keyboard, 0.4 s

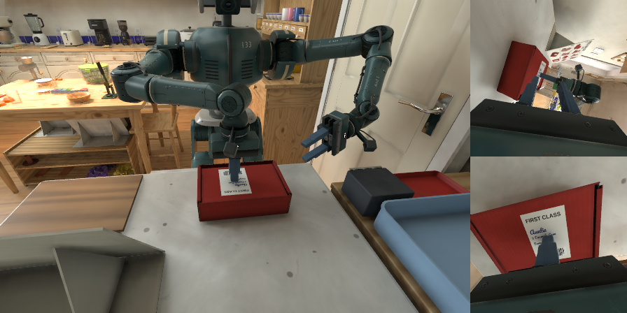R 1 363 466, 0 100 0, -99 0 -13, 0. L 192 300 496, -84 29 -46, -24 -96 -15, 40. Base. Camera 448, 0 54 84, 100 -1 0

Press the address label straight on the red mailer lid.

R> a4 f14 w35 L> d7 r1 s1 e1 l1
